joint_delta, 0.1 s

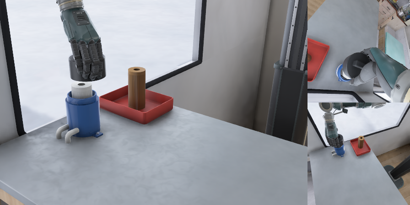R joints 47 40 -30 55 72 -87 -78, 590 -349 1018, -6 -20 -98, 25 94 -21, 90, tips 16 -5 125, 21 100 125, 4 99 125, -13 93 121, -28 94 107. Torso joints 904. Base. Camera 1200 313 1298, -74 -54 -40, -60 80 2

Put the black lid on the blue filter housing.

R540484478404501475348485t501536501i499472502m500483500 B500500500
